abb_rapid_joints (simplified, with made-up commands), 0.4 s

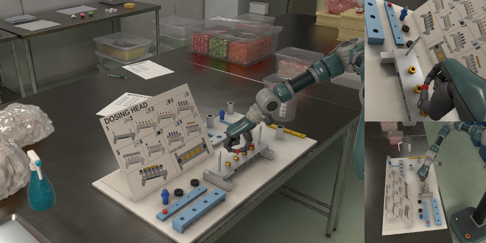R joints 75 75 -106 105 69 -26 12, 491 -292 91, -1 0 -100, 89 46 -1, 3, tips 18 33 106, 18 58 108, 7 45 63, -11 42 56, -22 42 51. Torso joints 777. Base. Camera 118 928 861, 39 -80 -45, -90 -43 -1
MoveAbsJ [75.1,74.9,-106.2,104.8,69.3,-25.7,12.4], v10, fine, tool0;
g_MoveTo 3.2;
Set_thumb [17.7,33.3,106.2];
Set_index [18.2,57.9,108.4];
Set_middle [6.8,44.9,62.7];
Set_ring [-10.5,42.3,55.9];
Set_little [-22.2,42.1,50.6];
Set_torso [777.0];
Set_base [0.0,0.0,0.0];

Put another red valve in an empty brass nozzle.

MoveAbsJ [74.2,74.5,-106.5,103.2,72.6,-22.7,9.7], v20, fine, tool0;
g_MoveTo 0.0;
Set_thumb [17.7,36.3,105.2];
Set_index [20.2,48.9,103.4];
Set_middle [6.8,45.0,62.8];
Set_ring [-10.7,42.5,55.8];
Set_little [-21.8,42.2,50.5];
